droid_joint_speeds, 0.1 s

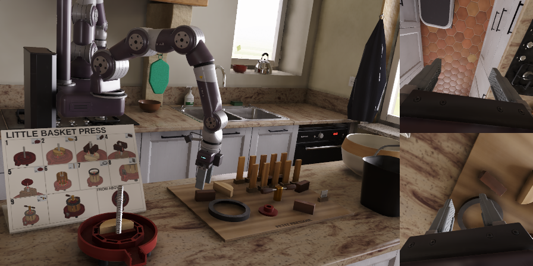R joints 52 55 14 91 5 25 -4, 307 -494 107, -3 10 -99, 79 61 4, 50. L joints 60 1 10 131 0 38 -60, 191 415 352, 0 0 -100, 0 100 0, 94. Torso joints 986. Base. Camera -380 -1597 623, 49 83 -26, 87 -49 10

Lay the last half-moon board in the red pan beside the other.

[-0.46, 0.25, -0.16, -0.40, 0.13, 0.34, 0.98, 0.46, 0.00, 0.00, 0.00, 0.00, 0.00, 0.00, 0.00, 0.00, 0.000, 0.000, 0.000, 0.00]
